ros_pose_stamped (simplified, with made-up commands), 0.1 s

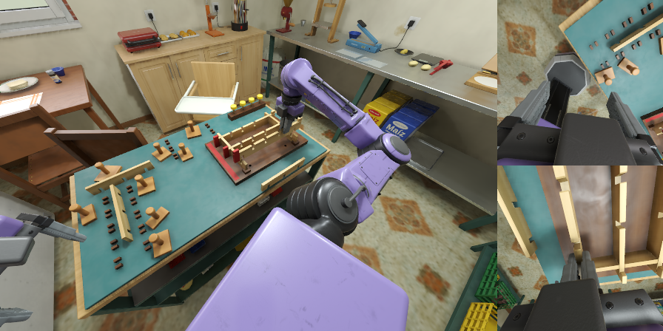R 307 -573 127, 0 0 -100, 96 -28 0, 9. L 369 110 251, 0 0 -100, 48 -88 0, 94. Base. Head -52 52. Camera 96 -60 562, 38 -49 -78, -79 -61 0
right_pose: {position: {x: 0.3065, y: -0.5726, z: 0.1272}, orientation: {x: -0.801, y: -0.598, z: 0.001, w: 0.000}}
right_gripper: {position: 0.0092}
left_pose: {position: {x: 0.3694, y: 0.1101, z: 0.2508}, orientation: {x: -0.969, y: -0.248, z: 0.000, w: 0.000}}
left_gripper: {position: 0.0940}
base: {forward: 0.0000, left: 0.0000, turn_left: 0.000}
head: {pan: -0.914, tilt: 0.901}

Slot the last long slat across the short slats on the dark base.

right_pose: {position: {x: 0.3067, y: -0.5728, z: 0.1250}, orientation: {x: -0.801, y: -0.598, z: 0.001, w: 0.001}}
right_gripper: {position: 0.0002}
left_pose: {position: {x: 0.3695, y: 0.1102, z: 0.2508}, orientation: {x: -0.969, y: -0.248, z: 0.000, w: 0.000}}
